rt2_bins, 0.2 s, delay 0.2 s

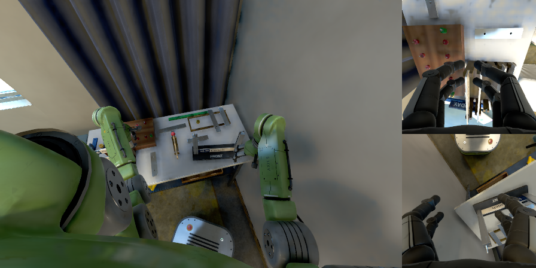R 444 -93 232, 0 0 -100, 0 100 0, 104, tips 18 -60 147, 18 60 146, -18 60 146, -18 -60 146. L 393 497 167, 14 7 -99, -86 -49 -15, 16, tips 18 16 146, 18 -16 146, -18 -16 146, -18 16 146. Base. Camera 99 23 896, 52 17 -84, 31 -95 0

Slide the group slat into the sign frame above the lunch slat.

0 128 128 128 128 128 128 44 128 128 128 128 128 128 128 128 128 128 128 128 103 152 122 129 126 131 223 128 128 128 128 128 128 128 128 128 128 128 128 128 128 128
